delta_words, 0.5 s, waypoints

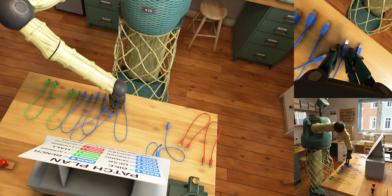R -33 1123 595, -2 98 19, 99 0 13, 24. Base. Camera 1146, 10 86 49, 99 -12 0

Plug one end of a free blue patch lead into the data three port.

R down 2 tipaway 0 close 10
